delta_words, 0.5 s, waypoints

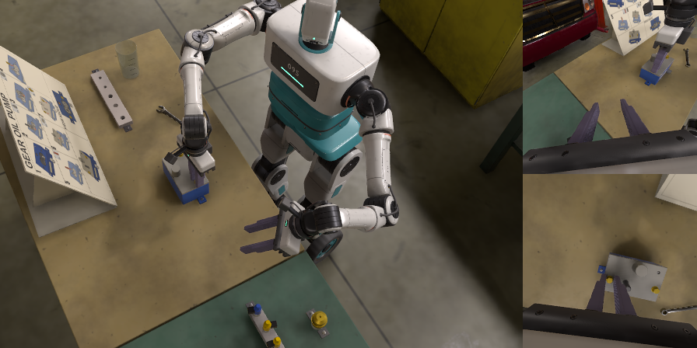R -98 1506 915, 0 100 0, -57 0 82, 18. L 52 1411 679, -69 71 11, 16 0 99, 50. Base. Camera 2564, 5 85 53, 100 -6 0

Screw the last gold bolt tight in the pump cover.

R up 40 L left 1 down 1 tipaway 0 B499500500
